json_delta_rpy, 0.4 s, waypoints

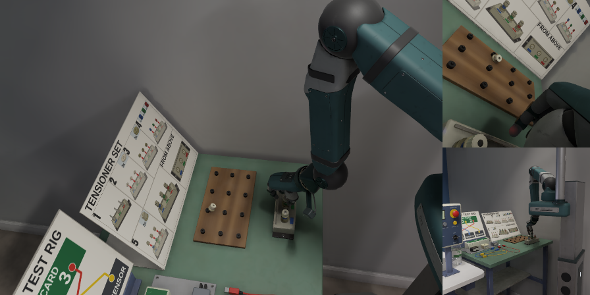R 353 -273 939, -8 -11 -99, 83 -55 0, 15, tips 15 25 125, 15 66 125, 7 44 74. Camera 476 310 1824, 4 -66 -75, -100 1 -6

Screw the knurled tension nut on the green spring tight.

{"arm": {"position": {"x": -21.8, "y": 0.3, "z": 0.0}, "rotation": {"roll": 0.1, "pitch": 0.0, "yaw": -1.9}, "grip": 0.11, "thumb": {"thumb_x": 0.8, "thumb_y": 3.8, "thumb_z": -0.6}, "index": {"index_x": -0.2, "index_y": -0.5, "index_z": 0.1}, "middle": {"middle_x": -0.1, "middle_y": -0.3, "middle_z": -0.7}}}
